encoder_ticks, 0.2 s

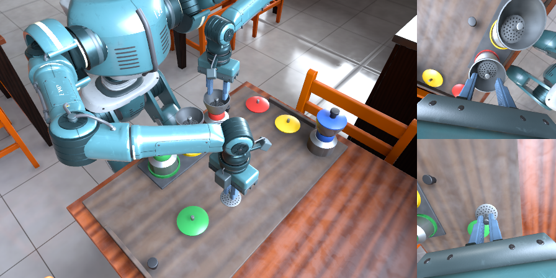R joints 95 20 -99 75 -84 84 -36, 538 -87 121, 1 0 -100, 100 0 1, 11. L joints 116 40 -108 136 -76 76 18, 293 122 168, 0 0 -100, -96 -29 0, 41. Torso joints 333. Base. Camera 785 -415 793, -46 46 -76, 71 70 0
3126,2279,918,2905,1091,2999,1641,11,3373,2505,822,3591,1184,2912,2250,41,333,0,0,2048

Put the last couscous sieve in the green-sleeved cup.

3161,2345,929,3066,1106,3019,1733,0,3397,2540,833,3566,1221,2944,2257,44,333,0,0,2048
